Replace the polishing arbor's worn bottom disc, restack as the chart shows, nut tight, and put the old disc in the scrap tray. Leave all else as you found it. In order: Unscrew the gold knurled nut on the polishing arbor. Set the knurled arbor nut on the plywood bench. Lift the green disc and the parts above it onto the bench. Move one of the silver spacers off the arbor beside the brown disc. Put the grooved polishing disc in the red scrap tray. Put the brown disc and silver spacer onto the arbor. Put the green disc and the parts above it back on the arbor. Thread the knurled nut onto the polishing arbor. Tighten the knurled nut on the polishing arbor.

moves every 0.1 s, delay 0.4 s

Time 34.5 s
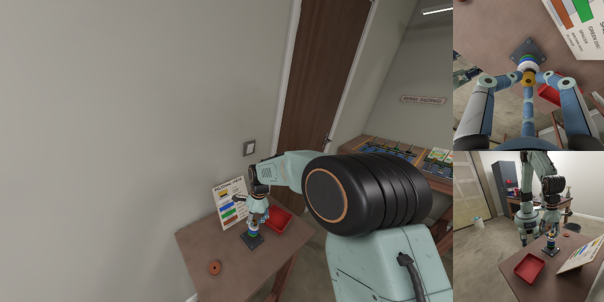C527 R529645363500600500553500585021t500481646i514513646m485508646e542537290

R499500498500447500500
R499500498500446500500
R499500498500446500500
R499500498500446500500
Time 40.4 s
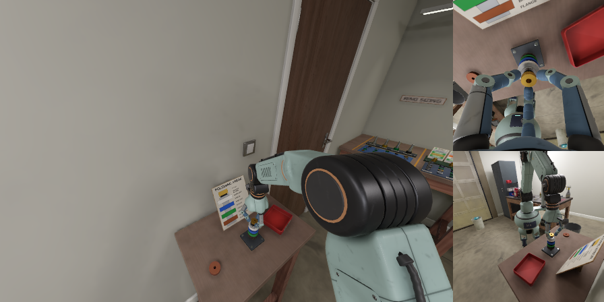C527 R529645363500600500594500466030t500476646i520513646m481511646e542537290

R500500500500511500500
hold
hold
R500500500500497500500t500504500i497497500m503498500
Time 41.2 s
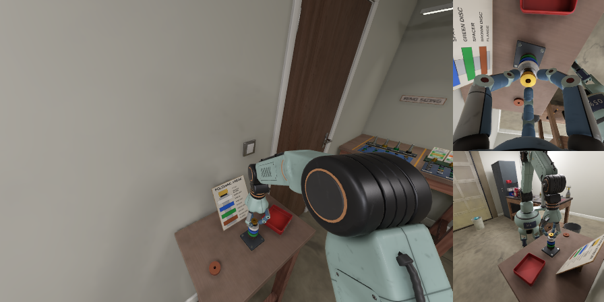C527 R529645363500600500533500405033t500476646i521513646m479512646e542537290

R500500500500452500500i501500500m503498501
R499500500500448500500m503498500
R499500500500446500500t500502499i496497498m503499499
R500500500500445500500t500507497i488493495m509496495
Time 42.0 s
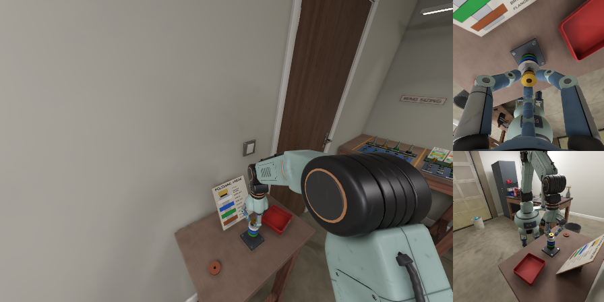C527 R529645363500600500599500483025t500478646i518511647m483509647e542537290

R499500500500446500500
R499500500500446500500
R499500500500446500500
R499500499500446500500
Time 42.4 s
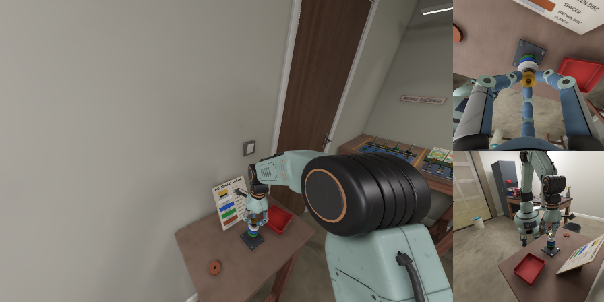C527 R529645363500600500579500561021t500481645i516511646m484507645e542537290

R499499499500446500500
R499499499500446499500
R499500499500446499500
R499500499500446500500
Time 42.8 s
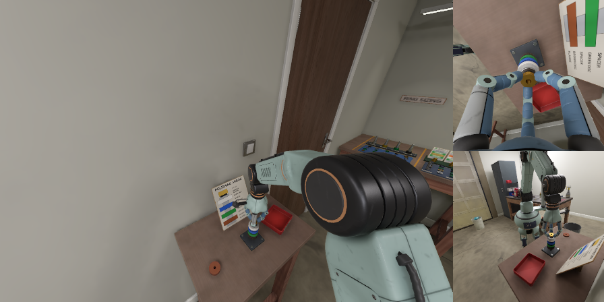C527 R529645363500600500519500598021t500481645i516510646m484508645e542537290

R500500499499446500500
R500500499500446499500m516495492
R500500499500446500500
R500499499500447500500
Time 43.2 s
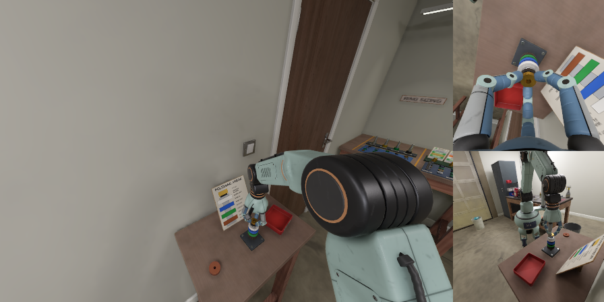C527 R529645363500600500441500581021t500481645i515510646m484508645e542537290

R500499499500446499500
R500499499500446499500
R500499500500446500500
R500499500500446500500
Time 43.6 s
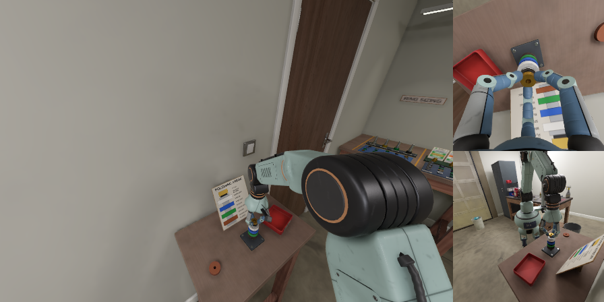C527 R529645363500600500400500501021t500481645i516510646m484508645e542537290

R500499500500447499500
R500499500500446499500i483491491m514494493
R500499500500450500500
R500499500500470500500
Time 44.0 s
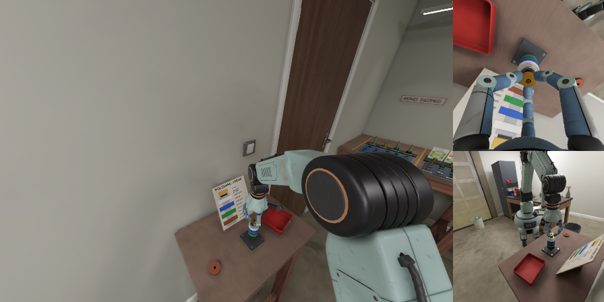C527 R529644363500600500425500434021t500480645i516510646m484508645e542536290

R500500500500489500500
R500500500
hold
R501499500
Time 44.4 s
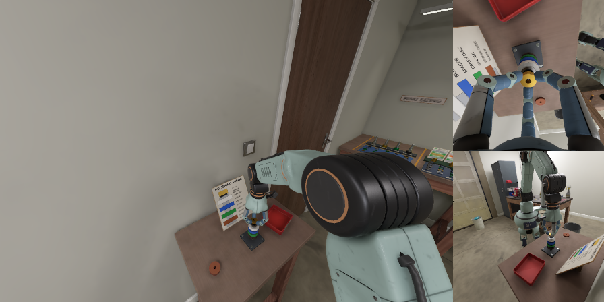C527 R529644363500600500500500400021t500480645i516510646m484508645e542536290

R502494499500501500500
R505489496500502500500
R514493491500504500500
R524502486500507500500
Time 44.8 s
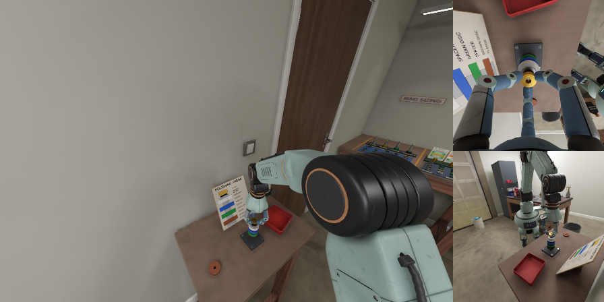C527 R529644363500600500504500400021t500480645i516510646m484508645e542536290

R533511482500510500500
R537518479500511500500
R534525481500511500500
R528532484500509499500
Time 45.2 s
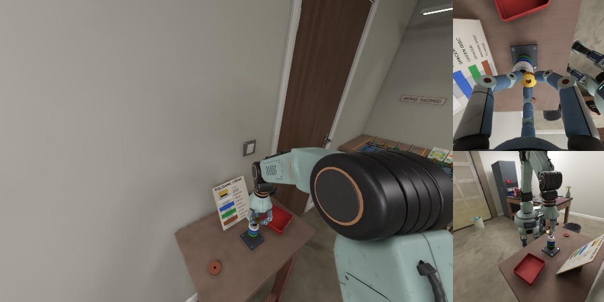C527 R535642360500600500498500400021t500480645i516510646m484508645e545533286

R519537489499506499500i482492491m514494494
R510539495
R504539498500501500500
R501535499
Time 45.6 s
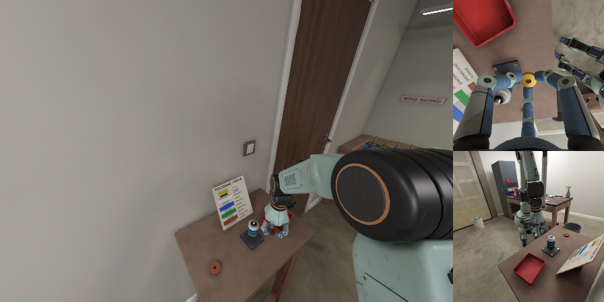C527 R548651352500600500483500401021t500480645i516510646m484508645e549532285

R500526500
R500517500i484490491
R500508500
Rm516494492
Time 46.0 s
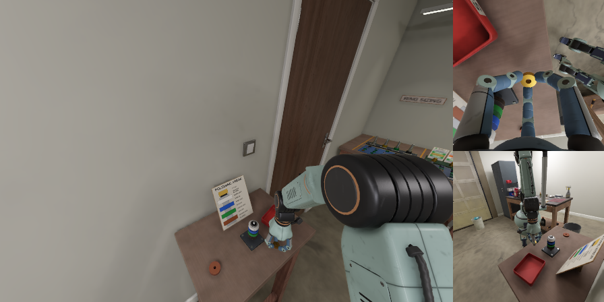C527 R552668350500600500479499402021t500481645i515511646m483508646e551538292

hold
hold
R500500500
hold
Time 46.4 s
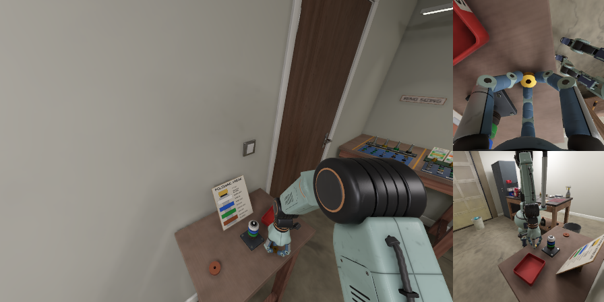C527 R552674350500600500479500402021t500481645i515511646m483508646e551542297

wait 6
Rt499507497i489493494m511497495
Rt500502499i497498499m503499499
Rt500499500i501501500m499501500
Rt500496500i502502500m497501500
Ri502502500m497502500
Ri502501500m498501500
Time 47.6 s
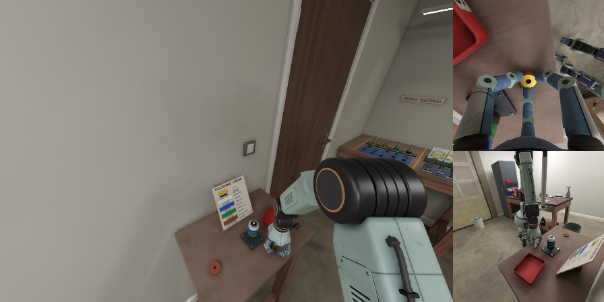C527 R552674350500600500479500402022t500481645i516511646m483508646e551542297

Rt500501500
Rt500501500i502501500
hold
hold
R500491500t500493500i508504500m493504500
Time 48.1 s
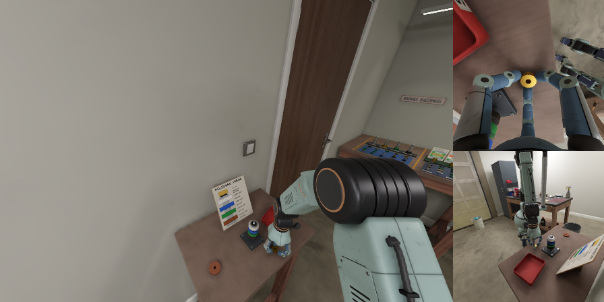C527 R552674350500600500479500402028t500478645i518513646m480510646e551542297

R500481500t500487501i513506500m488508500
R498470501t500487501
R496461502500499500500i507503500
R491457505500498500500
R485459508500497500500m499501500
R476465514500496500500
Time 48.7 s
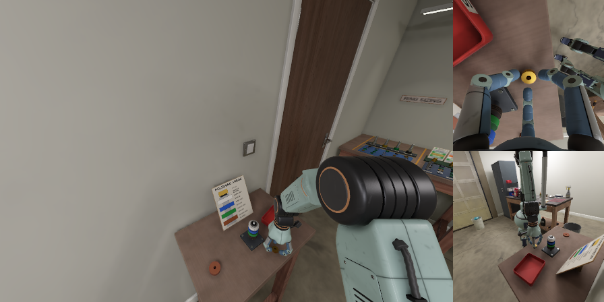C527 R552668350500600500479500402046t500469646i527517646m473514646e551538292

R469472518499494500500
R464480520499493500500
R465487520500494500500
R473494516500495500500
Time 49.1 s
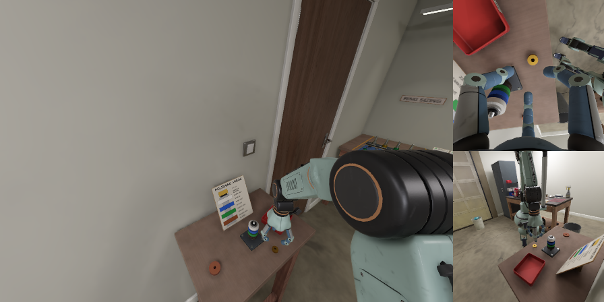C527 R548652352500600501482501402057t500464646i531519646m468518646e550533286

R481501510500497501500
R491512505
R497523502500499500500
R500532501
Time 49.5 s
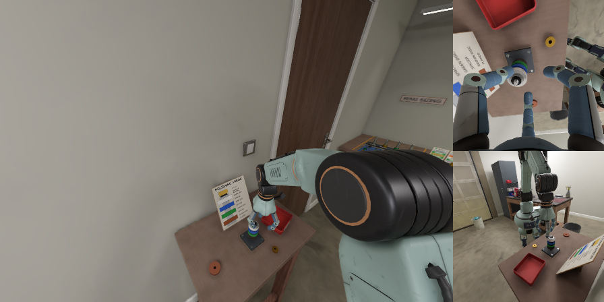C527 R532642361501600500492500400057t500464646i531519646m468518646e543535288

R500536500
R501531500
R501523500
R500512500
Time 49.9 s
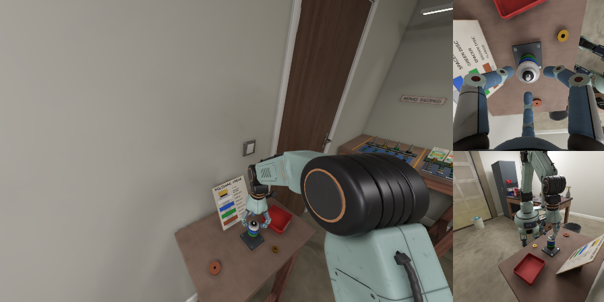C527 R529649363500600499494499400057t500464646i531519646m468518646e542539293

hold
hold
R500500499
Rt500504500i497497500m504498500
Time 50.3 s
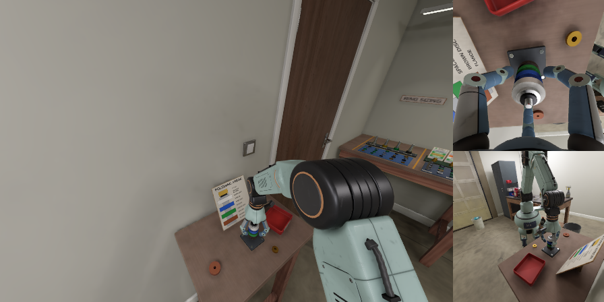C527 R529661363500600499494499400057t500464646i531519646m468518646e541543297

hold
Rt500504500i497497500m504498500
Rt500504500i496498500m504498500
Rt500504500i496498500m504498500
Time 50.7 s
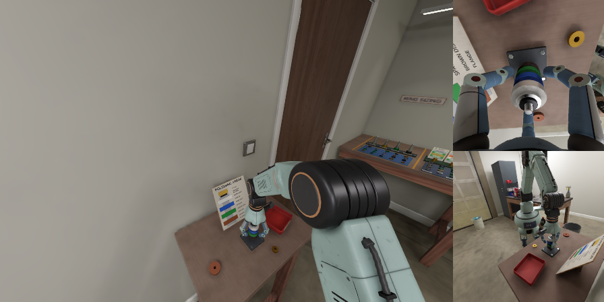C527 R529661363500600500494500400057t500464646i531519646m468518646e541543297

Rt500504500m504498500
Rt500499500i496498500m504498500
Rt500502499i497498499m503499499
Rt500508498i491495497m509495497
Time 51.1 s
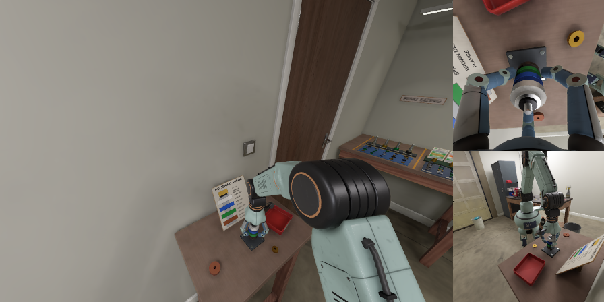C527 R529661363500600500494500400046t500469646i527516646m473515646e541543297

Rt500513496i485492494m514492494
Rt500514495i484491493m516491493
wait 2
R500494500t500512496
R500487500
R500479500
R500474500
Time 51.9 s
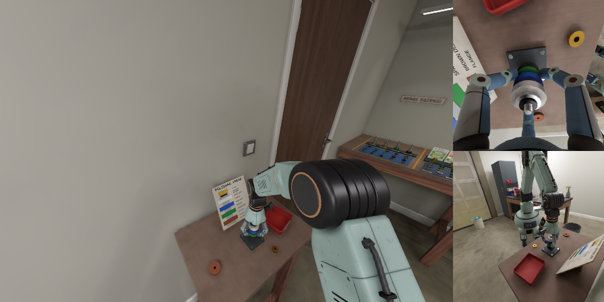C527 R529661363500600500494500400040t500471646i524514646m476514646e541543297

R500473499
R500473500
R500476499
R499479498
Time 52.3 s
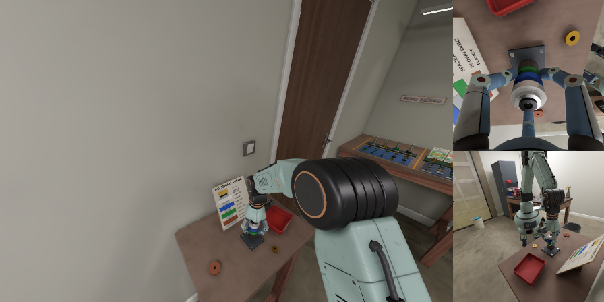C527 R529654363500600500494500400040t500471646i524514646m476514646e542540294

R497485492
R495491485m515490494
R492498475
R489503468500499500500
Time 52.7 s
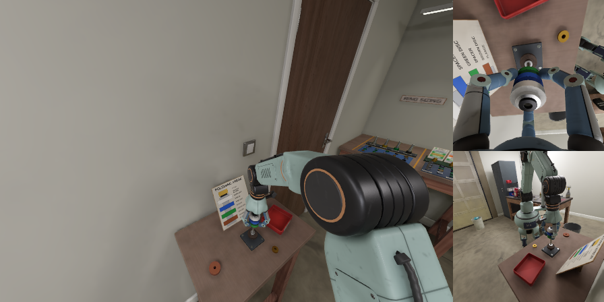C527 R529643363500600500494500400040t500471646i524514646m476514646e542536289

R487506464
R486510462500499501500
R487514464
R489519468499499500500
